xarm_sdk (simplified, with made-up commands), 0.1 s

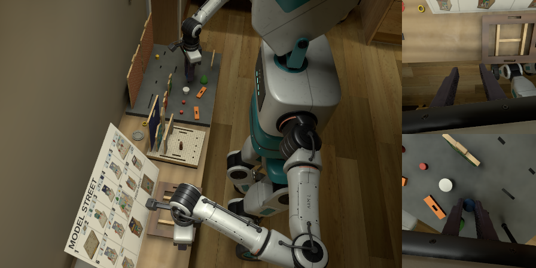R 372 -320 43, 1 0 -100, 39 -92 1, 24. L 360 440 158, 0 0 -100, 0 -100 0, 45. Base. Camera 360 806 1207, -3 -57 -82, -100 -3 6
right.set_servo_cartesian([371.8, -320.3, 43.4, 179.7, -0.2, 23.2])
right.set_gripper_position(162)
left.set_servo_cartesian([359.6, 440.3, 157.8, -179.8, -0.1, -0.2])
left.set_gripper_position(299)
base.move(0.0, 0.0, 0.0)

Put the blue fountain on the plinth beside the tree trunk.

right.set_servo_cartesian([353.4, -297.8, 62.4, 179.7, -0.2, 18.7])
right.set_gripper_position(105)
left.set_servo_cartesian([359.6, 440.3, 157.7, -179.8, -0.1, -0.2])
